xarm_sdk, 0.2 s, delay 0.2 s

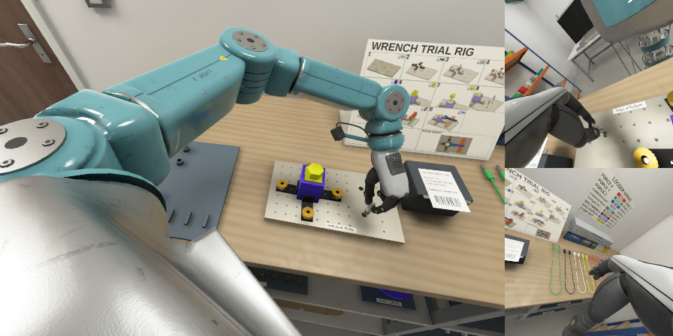R 537 -279 345, 1 1 -100, 100 0 1, 96, tips 15 -12 123, 21 106 124, 4 106 125. L 491 91 65, -1 -3 -100, 37 93 -4, 0, tips 15 -36 124, 16 -57 125, 6 -45 63. Base. Head 50 50. Camera 105 59 517, 42 49 -76, 76 -65 0
right.set_servo_cartesian([537.2, -279.2, 344.7, 179.7, -0.4, 89.8])
right.set_gripper_position(850)
right.move_thumb(15.0, -12.0, 123.1)
right.move_index(21.2, 105.6, 124.2)
right.move_middle(4.1, 106.3, 125.3)
left.set_servo_cartesian([490.7, 91.2, 65.2, -178.0, 0.0, 158.1])
left.set_gripper_position(3)
left.move_thumb(15.1, -35.7, 123.5)
left.move_index(16.0, -56.9, 124.7)
left.move_middle(6.4, -45.2, 62.7)
base.move(0.0, 0.0, 0.0)
head.move(49.7, 49.7)

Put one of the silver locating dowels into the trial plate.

right.set_servo_cartesian([537.3, -279.2, 344.5, 179.7, -0.4, 89.8])
right.move_middle(4.0, 106.3, 125.3)
left.set_servo_cartesian([491.2, 91.5, 60.6, -177.7, -0.1, 158.1])
left.set_gripper_position(0)
left.move_thumb(17.5, -49.5, 118.6)
left.move_index(18.1, -43.9, 119.4)
left.move_middle(6.4, -45.2, 62.5)
base.move(0.0, -0.2, 0.0)
head.move(49.6, 49.6)
